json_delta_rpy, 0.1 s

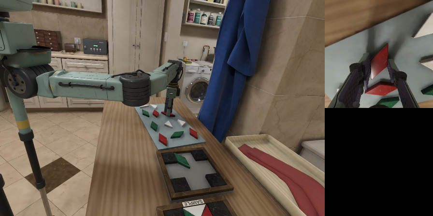R 790 119 34, 0 0 -100, -31 -95 0, 33. Base. Camera 468 -664 422, 31 86 -40, 95 -30 10

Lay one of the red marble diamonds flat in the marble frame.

{"arm": {"position": {"x": -0.1, "y": -1.0, "z": 5.0}, "grip": 0.21}}
